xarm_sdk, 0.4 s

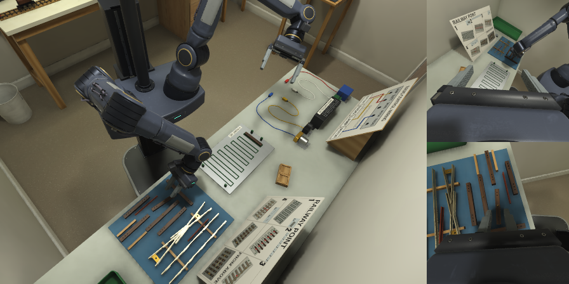R 460 -114 74, 8 -62 -78, -99 -13 0, 27. L 378 378 407, 47 -71 -52, -74 -64 20, 110. Base. Camera 842 -231 1015, -44 34 -83, 52 85 7
right.set_servo_cartesian([460.1, -114.4, 74.4, 180.0, -38.4, -82.2])
right.set_gripper_position(208)
left.set_servo_cartesian([378.3, 377.5, 406.7, 158.6, -56.0, -31.5])
left.set_gripper_position(850)
base.move(0.0, 0.0, 0.0)

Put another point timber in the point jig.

right.set_servo_cartesian([460.9, -118.3, 73.1, 180.0, -38.5, -82.8])
left.set_servo_cartesian([378.2, 378.0, 406.6, 158.6, -56.0, -31.6])
base.move(-0.2, 0.1, 0.0)
